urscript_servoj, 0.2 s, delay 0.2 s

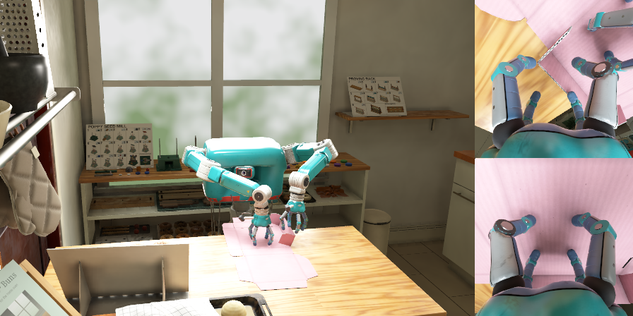R joints 102 16 -94 52 108 -77 -80, 560 -13 15, 0 0 -100, -69 73 0, 73, tips 0 -44 123, 43 0 123, 0 43 123, -44 0 123. L joints 109 40 -104 73 -64 65 -38, 581 125 74, 10 -11 -99, 5 -99 11, 73, tips 0 43 123, 43 0 123, 0 -43 124, -43 0 123. Torso joints 309. Base. Camera 2333 -434 891, -95 17 -27, 17 99 2
servoj([1.7726, 0.2799, -1.6415, 0.9055, 1.8858, -1.3394, -1.3967]) # right
rq_move(107) # right
set_thumb([0.000, -0.044, 0.123]) # right
set_index([0.043, 0.000, 0.123]) # right
set_middle([0.000, 0.043, 0.123]) # right
set_ring([-0.044, 0.000, 0.123]) # right
servoj([1.9019, 0.6963, -1.8067, 1.2813, -1.1215, 1.1308, -0.6681]) # left
rq_move(108) # left
set_thumb([0.000, 0.043, 0.123]) # left
set_index([0.043, 0.000, 0.123]) # left
set_middle([0.000, -0.043, 0.124]) # left
set_ring([-0.043, 0.000, 0.123]) # left
set_torso([0.309])
set_base([0.000, 0.000, 0.0000])

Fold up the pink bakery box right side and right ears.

servoj([1.7997, 0.5811, -1.5347, 1.2703, 1.9692, -1.2995, -1.1835]) # right
rq_move(105) # right
set_thumb([0.000, -0.043, 0.123]) # right
set_index([0.044, 0.000, 0.124]) # right
set_middle([0.000, 0.043, 0.124]) # right
servoj([1.9670, 0.5896, -1.8627, 1.2145, -1.0458, 1.1655, -0.4074]) # left
rq_move(107) # left
set_index([0.044, 0.000, 0.123]) # left
set_middle([0.000, -0.043, 0.123]) # left
set_torso([0.307])
